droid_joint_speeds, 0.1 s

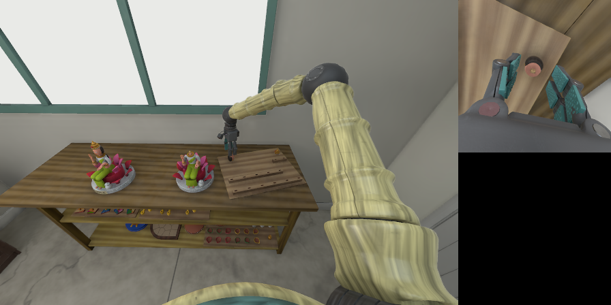R joints 115 27 32 75 -50 -58 -67, 899 -299 91, -1 0 -100, 100 2 -1, 56. Torso joints 641. Base. Head -19 38. Camera 132 -29 702, 75 -25 -61, -32 -95 0

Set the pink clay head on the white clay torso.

[-0.11, -0.05, -0.07, -0.04, 0.06, 0.14, 0.27, 0.50, 0.000, 0.000, 0.000, 0.00, 0.00, 0.00]
